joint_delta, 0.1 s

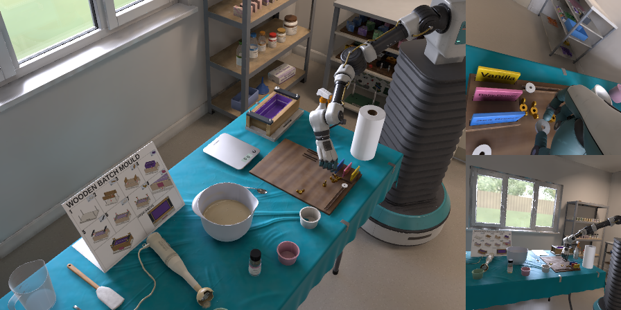R joints -4 63 58 98 -46 -51, 330 -657 58, -2 2 -100, 99 11 -1, 9, tips 18 31 106, 18 64 107, 6 44 65, -10 42 58, -22 41 52. Torso joints 407. Base. Camera 1668 -1331 1434, -73 14 -67, 19 98 0

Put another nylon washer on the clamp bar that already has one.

R655468418427353413491t500503499i501497499m500500500r500500500l500500500 B500500500
